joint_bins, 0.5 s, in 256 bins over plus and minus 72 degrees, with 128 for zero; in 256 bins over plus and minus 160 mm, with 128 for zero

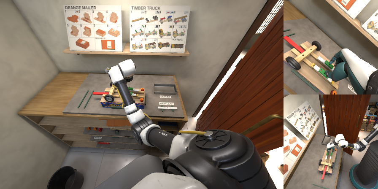R joints 37 -3 94 -14 -95 22, 583 -243 219, 3 8 -100, 91 -42 0, 14, tips 15 26 125, 15 67 126, 7 43 74, -10 40 66, -21 39 60. Torso joints 445. Base. Head -33 46. Camera 60 -46 689, 59 -37 -72, -54 -84 0

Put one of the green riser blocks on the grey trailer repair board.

117 129 125 124 140 144 38 128 128 128 128 128 128 128 128 128 128 128 128 128 128 128 128 128 128 128 128 128
